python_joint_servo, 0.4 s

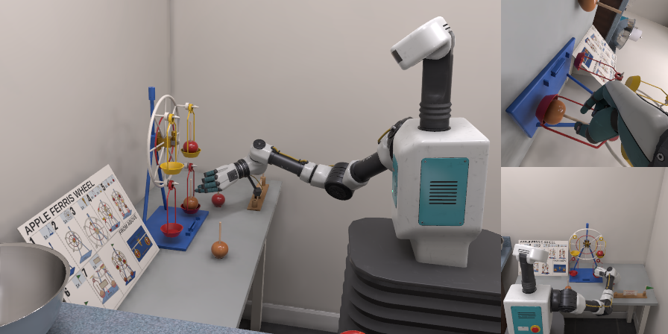R joints 36 39 71 97 -58 -139, 670 -397 113, 94 1 -34, 0 100 4, 8, tips 15 31 124, 15 63 125, 7 44 73, -10 40 66, -22 39 59. Torso joints 258. Base. Camera 270 1072 738, 14 -93 -34, -98 -17 4
arm.servo_j([0.629, 0.679, 1.238, 1.688, -1.016, -2.419])
arm.gripper.move(0.008)
arm.move_thumb(0.015, 0.031, 0.124)
arm.move_index(0.015, 0.063, 0.125)
arm.move_middle(0.007, 0.044, 0.073)
arm.move_ring(-0.010, 0.040, 0.066)
arm.move_little(-0.022, 0.039, 0.059)
torso.move(0.258)
base.move(0.000, 0.000, 0.000)

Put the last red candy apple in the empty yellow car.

arm.servo_j([0.389, 0.962, 1.381, 2.017, -0.879, -2.461])
arm.move_index(0.015, 0.064, 0.125)
arm.move_middle(0.007, 0.044, 0.075)
arm.move_little(-0.021, 0.039, 0.059)
